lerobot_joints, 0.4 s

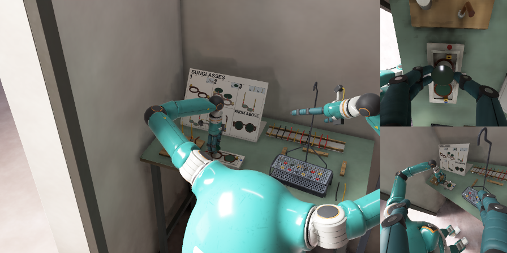R joints 98 59 -17 117 -69 82 -43, 336 -29 483, 23 78 -58, 78 -51 -37, 126, tips 0 -75 146, 12 74 147, -12 74 147. L joints 65 90 -59 99 -84 81 38, 432 434 73, -2 -1 -100, 98 21 -3, 39, tips 0 28 145, 12 -27 147, -12 -29 147. Torso joints 470. Base. Camera -856 -442 1312, 64 50 -58, 60 -80 -3
{"right_j1.pos": 97.6, "right_j2.pos": 59.0, "right_j3.pos": -17.4, "right_j4.pos": 117.3, "right_j5.pos": -69.3, "right_j6.pos": 82.1, "right_j7.pos": -42.8, "right_grip.pos": 100, "right_thumb_x.pos": 0.0, "right_thumb_y.pos": -74.9, "right_thumb_z.pos": 145.6, "right_index_x.pos": 11.5, "right_index_y.pos": 73.6, "right_index_z.pos": 146.7, "right_middle_x.pos": -11.5, "right_middle_y.pos": 73.6, "right_middle_z.pos": 146.7, "left_j1.pos": 64.7, "left_j2.pos": 90.1, "left_j3.pos": -58.5, "left_j4.pos": 99.5, "left_j5.pos": -84.0, "left_j6.pos": 81.5, "left_j7.pos": 37.6, "left_grip.pos": 31, "left_thumb_x.pos": 0.0, "left_thumb_y.pos": 27.6, "left_thumb_z.pos": 145.4, "left_index_x.pos": 11.5, "left_index_y.pos": -27.3, "left_index_z.pos": 146.5, "left_middle_x.pos": -11.5, "left_middle_y.pos": -28.8, "left_middle_z.pos": 146.8, "t1.pos": 470.4, "forward.pos": 0.0, "left.pos": 0.0, "turn_left.pos": 0.0}

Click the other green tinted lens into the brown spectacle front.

{"right_j1.pos": 97.5, "right_j2.pos": 59.0, "right_j3.pos": -17.4, "right_j4.pos": 117.3, "right_j5.pos": -69.2, "right_j6.pos": 82.1, "right_j7.pos": -42.8, "right_grip.pos": 100, "right_thumb_x.pos": 0.0, "right_thumb_y.pos": -74.9, "right_thumb_z.pos": 145.6, "right_index_x.pos": 11.5, "right_index_y.pos": 73.6, "right_index_z.pos": 146.8, "right_middle_x.pos": -11.5, "right_middle_y.pos": 73.6, "right_middle_z.pos": 146.8, "left_j1.pos": 63.8, "left_j2.pos": 88.4, "left_j3.pos": -59.1, "left_j4.pos": 98.9, "left_j5.pos": -85.5, "left_j6.pos": 80.0, "left_j7.pos": 38.2, "left_grip.pos": 19, "left_thumb_x.pos": 0.0, "left_thumb_y.pos": 17.8, "left_thumb_z.pos": 143.1, "left_index_x.pos": 11.5, "left_index_y.pos": -21.4, "left_index_z.pos": 145.0, "left_middle_x.pos": -11.5, "left_middle_y.pos": -20.2, "left_middle_z.pos": 145.4, "t1.pos": 470.6, "forward.pos": 0.1, "left.pos": 0.0, "turn_left.pos": 0.0}
